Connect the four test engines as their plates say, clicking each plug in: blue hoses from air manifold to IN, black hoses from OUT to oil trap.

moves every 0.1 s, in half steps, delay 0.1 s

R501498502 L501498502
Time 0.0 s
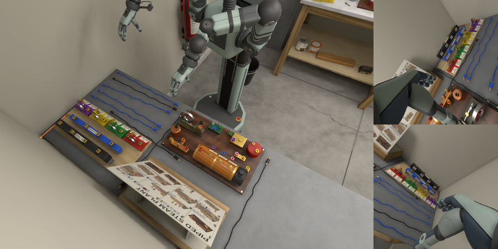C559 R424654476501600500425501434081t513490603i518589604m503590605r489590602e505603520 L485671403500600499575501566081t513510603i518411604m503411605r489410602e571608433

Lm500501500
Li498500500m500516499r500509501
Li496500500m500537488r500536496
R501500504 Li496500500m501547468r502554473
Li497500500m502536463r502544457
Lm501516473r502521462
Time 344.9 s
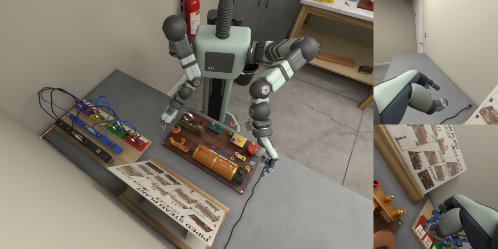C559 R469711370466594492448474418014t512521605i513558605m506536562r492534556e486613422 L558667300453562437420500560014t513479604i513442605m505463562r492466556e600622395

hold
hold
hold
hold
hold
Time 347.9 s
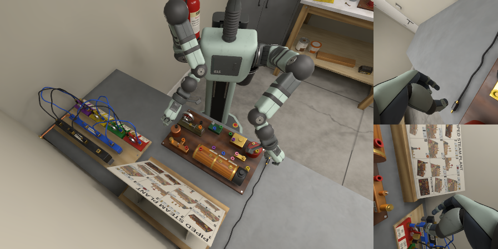C559 R469694371449586504471487405014t512521605i513558605m506536562r492534556e486603431 L586721332505599516426493567014t513479604i513442605m505463562r492466556e595631384

R495500507507494505500 L515558530521504485500
R497512505504496505500 L511554522516502489500
R498522504503498503500 L506548513512502492500
R500528503 L502538506506502495500
R500524503 L501526502503500497500
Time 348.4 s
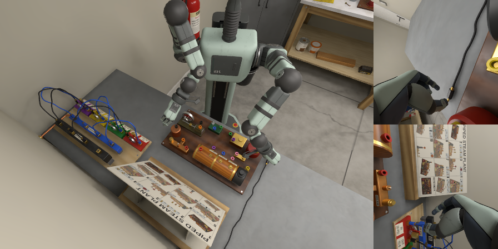C559 R468696372446584506475490404014t512521605i513558605m506536562r492534556e486603431 L590736337517593532427490568014t513479604i513442605m505463562r492466556e588641379

R500516503 L500516503
L500508503
hold
R501498502
R501500502
R501500502501500502500
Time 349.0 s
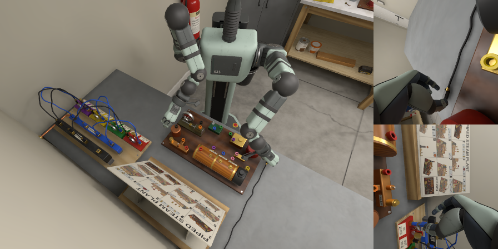C559 R468700372446584506475490404014t512521605i513558605m506536562r492534556e487605427 L590739337517593533427490567014t513479604i513442605m505463562r492466556e586645378

hold
hold
L501498502
hold
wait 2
L505506503500502500500
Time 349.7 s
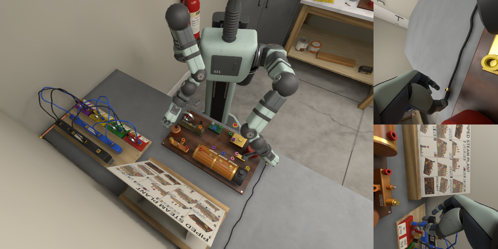C559 R468700372445583506475491404014t512521605i513558605m506536562r492534556e487605427 L590739337517593533427490567014t513479604i513442605m505463562r492466556e586645378

L508514503
L511522504502502499500
L508524503
L503522503500502500500
L500516503
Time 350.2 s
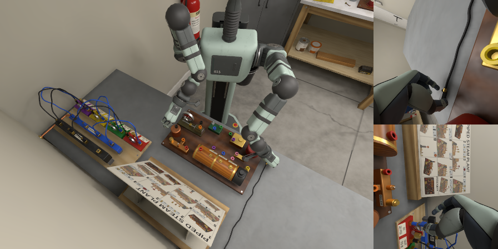C559 R468700372445583506475491404014t512521605i513558605m506536562r492534556e487605427 L592744337518593533428490568014t513479604i513442605m505463562r492466556e587647377

hold
L500502503
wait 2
Lt500497500i500502500
L500504503t500495500i500504500
hold
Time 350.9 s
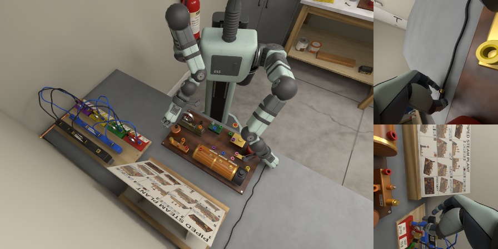C559 R468700372445583506475491404014t512521605i513558605m506536562r492534556e487605427 L592745337519593532428490569013t513479604i513443605m505463562r492466556e586649377

Lt500496500i500504500
Lt500496500i501505500
Lt500496500
Lt500496500i501506500
Lt500496500i501506500
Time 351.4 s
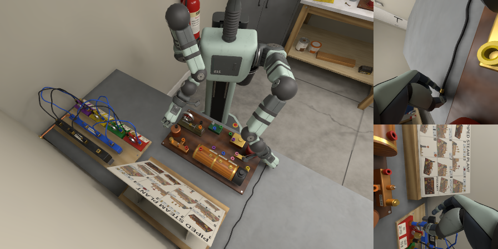C559 R468700372445583506475491404014t512521605i513558605m506536562r492534556e487605427 L592745337519593532428491569006t513472604i513445606m505463562r492466556e586649377

Lt500496500i501507500
Lt500496499i501508498
Lt501493498i502509497m500500499r500500499
Lt500498499i500503499
Lt500501500i500498500m500500501r500500501
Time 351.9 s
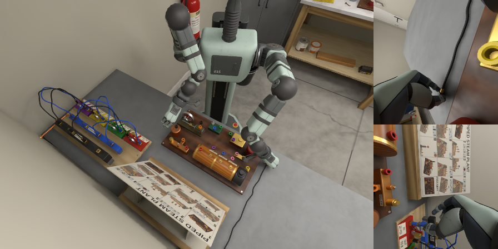C559 R468700372445583506475491404014t512521605i513558605m506536562r492534556e488605427 L592745337519593532428491569002t513470605i513447606m505463562r492466555e586649377

Lm500500501r500500501
Lt500501500i500498500
Lt500502500i500498500
Lt500504500i499495500
Lt500507500i500492500
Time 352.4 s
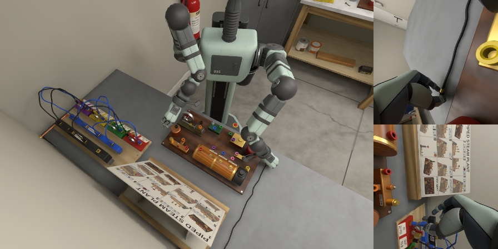C559 R468700372445583506475491404014t512521605i513558605m506536562r492534556e487605427 L592745337519593532428491569005t513472605i513446606m505463563r492466556e586649377

Li500492500
Li500493500
hold
hold
Li500494501
hold
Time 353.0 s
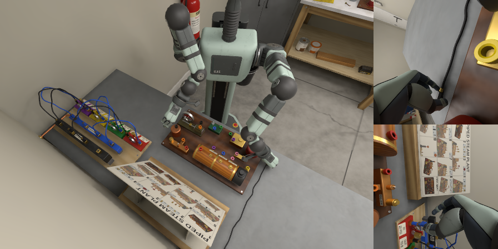C559 R468700372445584506475491404014t512521605i513558605m506536562r492534556e487605427 L592745337519593533428490569013t512479605i513443604m505463563r492466556e586649377

hold
L501500502
L501496502i500493502
L501484502
L501470502
L500468503i500503500
L500472503i500505499
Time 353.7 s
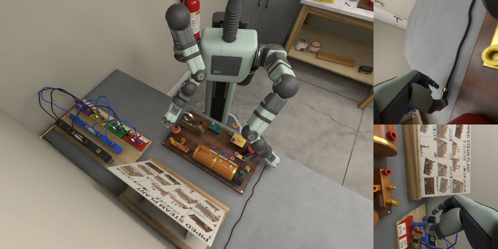C559 R468700371445583506475491404014t512521605i513558605m506536562r492534556e487605427 L592741337518593533428490569017t512479605i513437606m505463563r492466556e587646377

L500484503i500505499
hold
hold
L503508503499502498500
L503516503499504498500
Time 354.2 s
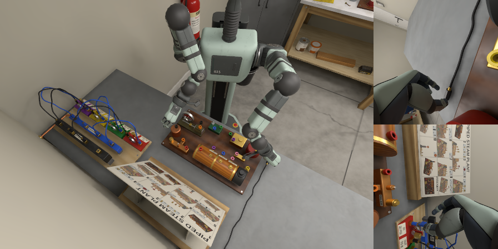C559 R468700372445583506475491404014t512521605i513558605m506536562r492534556e487605427 L592739337518593533428490569014t512479605i513442606m505463563r492466556e587644378

L503522503500504500500
L501524502
L501522502498502501500
L501516502
hold
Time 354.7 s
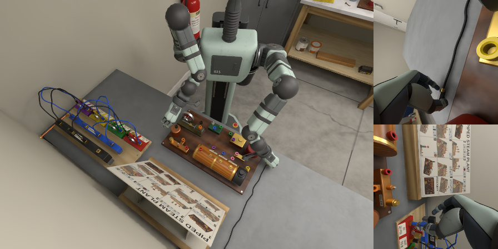C559 R468700372445583506475491404014t512521605i513558605m506536562r492534556e487605427 L592745337519593532430490571014t512479605i513442606m505463563r492466556e587647377

hold
L500504503t500498500i500502500
Lt500494500i500505500
hold
Lt500494500i500506500
Lt500494500i501507500
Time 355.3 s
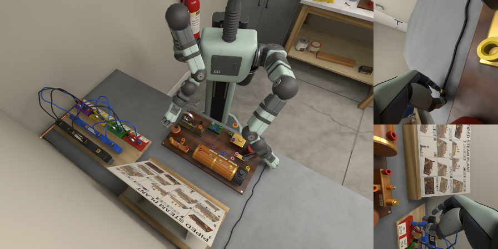C559 R468700372445583506475491404014t512521605i513558605m506536562r492534556e487605427 L593745337520593531430491571008t513474605i512444606m505463563r492466556e587648377

Lt500494500i501507500
L498506507t500494499i501508499
Lt500495498i501509497m500500499r500500499
Lt501486494i503518493m500500497r500500498
Lt503477490i505526488r500500497
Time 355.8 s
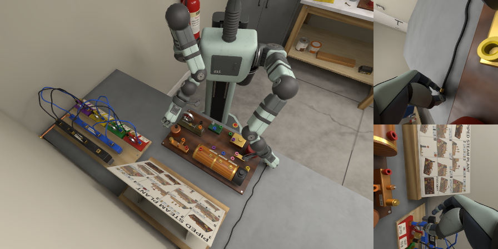C559 R468700372445583506475491404014t512521605i513558605m506536562r492534556e488605427 L593745337520593531430491571002t512470605i513447606m505463562r492466555e587648377

Lt503475488i505527487m500500497
Lt503481492i504520492
Lt501494498i501507498m500500501r500500501
Lt500501500i499499500
Lt500502500
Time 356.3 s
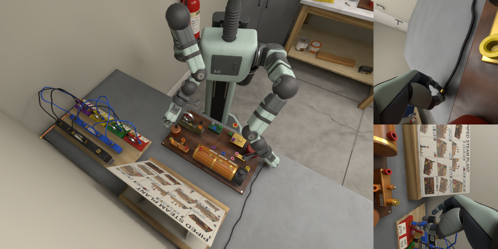C559 R468699372445583506475491404014t512521605i513558605m506536562r492534556e488605427 L593745337520593531430491571002t512469604i516448606m505463560r492466553e587648377

L500506503503500500500i499498500
Lt501500500i499498500
Lt501502500i499495500
Lt501507500i499491500r500500501
Lt501508499i499491500m500500501
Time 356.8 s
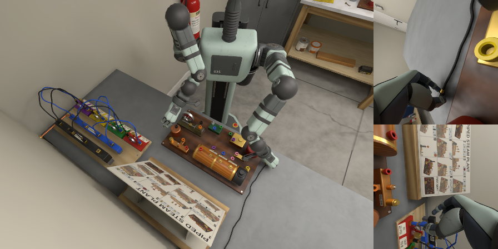C559 R468700372445583506475491404014t512521605i513558605m506536562r492534556e487605427 L592745337520593531430491571006t512474605i513447605m505463561r492466554e587648377

Lt501505500i499490501
Lt500502500i499491501
Li499491501m500501501
hold
L503502503i499492501
L503498503
L503484503
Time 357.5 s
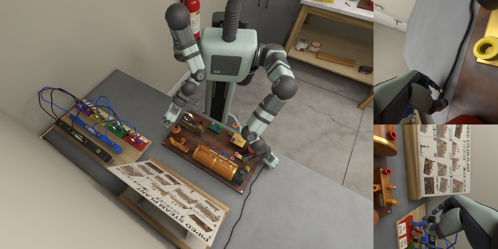C559 R467700372445584506475491404014t512521605i513558605m506536562r492534556e487605427 L592745337520593532430491571015t513480604i512441605m505464563r492466555e587648377

L501470502
L501466502i501504500
L500474503i501507500
L500484503
hold
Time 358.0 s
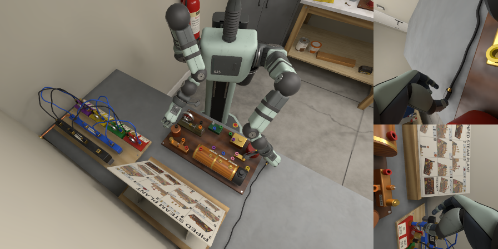C559 R468700372445583506475491404014t512521605i513558605m506536562r492534556e487605427 L593740337519593532430490571016t513480604i513439606m505464563r492466555e588644378

hold
hold
L500504503500506500500
L497506503500512500500
L498512501500518500500
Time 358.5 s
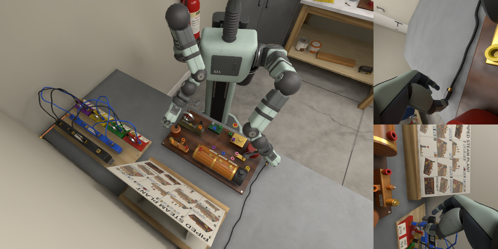C559 R468700372445583506475491404014t512521605i513558605m506536562r492534556e487605427 L592740337520593531432490573014t513480604i513442605m505464563r492466555e588643378

L498516501498520501500
L500520503
L500520503500506500500e503520492
L500518503
L501512502
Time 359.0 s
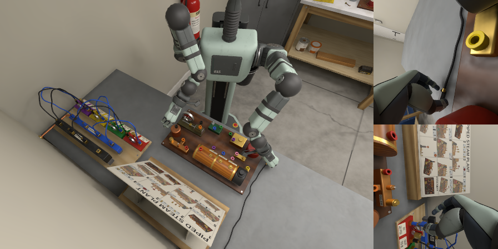C559 R468700372445583506475491404014t512521605i513558605m506536562r492534556e487605427 L592744337524593529441490580014t513480604i513442605m505464563r492466555e589645378

hold
hold
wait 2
L498504504t500497500i500503500
Lt500496500i500505500
L497504505t500496500
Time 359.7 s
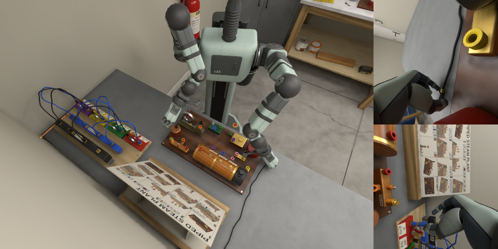C559 R468700372445583506475491404014t512521605i513558605m506536562r492534556e488605427 L592745337524593528441491580013t513478604i512443605m505464563r492466555e589646377

Lt500496500i501506500
Lt500496500i501507500
Lt500496500i501508499
L498506507t499496500i501509499
Lt499496500i501508499
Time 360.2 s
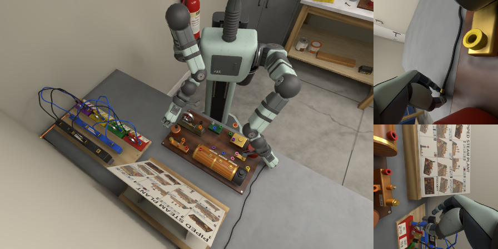C559 R468700372445583506475491404014t512521605i513558605m506536562r492534556e488605427 L592745337524593528441491580005t513473605i513448606m505464563r492466555e589646377

Lt500495499i501508498
Lt502486495i503517493m500500498r500500498
Lt503478490i505525488m500500497
L498500504t503476489i505526487r500500497
L498490504t503475489m500500497
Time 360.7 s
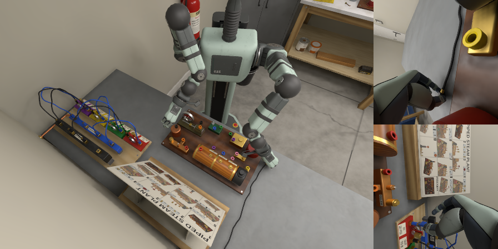C559 R468700372445583506475491404014t512521605i513558605m506536562r492534556e488605427 L592745337524593528441491580002t513471604i513450606m505464561r492466553e589646377

L500476503500502500500i505526487m500500497r500500498
L506464500499506498500t502482493i503519492r500500498
L516460494499514496500t502489496i502512496m500500497r500500498
L529462488499522496500r500500498
L547474478498528494500m500500497r500499498
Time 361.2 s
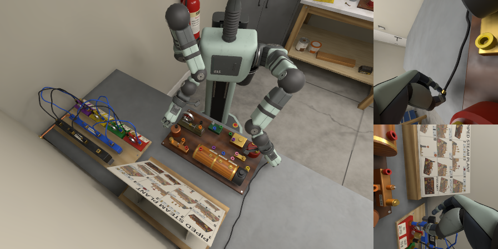C559 R468700372445583506475491404014t512521605i513558605m506536562r492534556e488605427 L594738336528592526447492585001t513471604i516451606m505464556r492466550e590641379

L563484469498530491500r500499498
L571490463498534491500
L572494462498534491500m500499498r500499499
L575496462495534491500
L577496463495534491500
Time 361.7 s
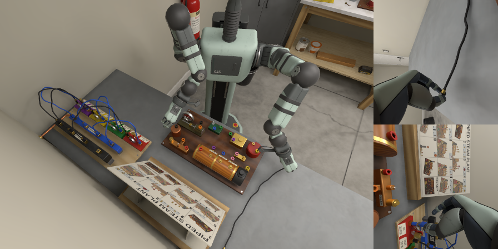C559 R468700372445583506475491404014t512521605i513558605m506536562r492534556e487605427 L612735326541590514474497596002t513471604i514451606m505463553r492465548e601636381

L577494463498534491500t502487496i501513495r500499499
L574494463498534491500t503488496i501512495
L574496463497536490500i501512496
L572496464497536490500t502487496i502513496
L572496464498536491500
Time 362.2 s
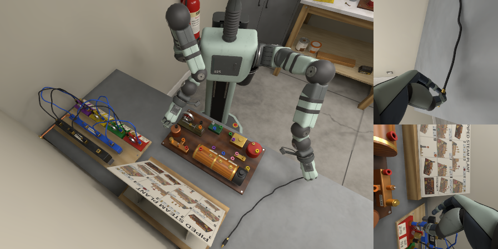C559 R468700372445583506475491404014t512521605i513558605m506536562r492534556e487605427 L633734315551586497506500600002t515471604i513451606m506463553r492464547e615637384

L572494464498536491500t501484495i503515494
L572496464496536493500t501482493i503518492
L572496464495536491500t502480492i504520491
L571496466497536490500t502477490i502522489e545544506
L569494467497536490500t504475489i501524487e542552503
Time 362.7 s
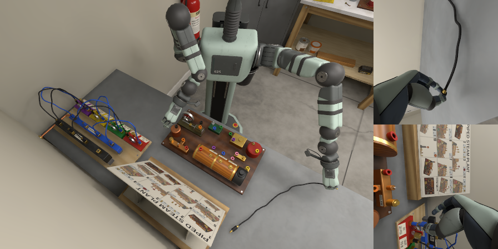C559 R468700372445583506475491404014t512521605i513558605m506536562r492534556e487605427 L653733303554581477538501592001t513471604i515452606m506463553r492464547e628642386

L565496471496532493500i505523488
L554496474498528494500
L537496482498520494500t502475488
L522496489497512497500t501478490i504519491
L510494497499506498500t500480492i503517493
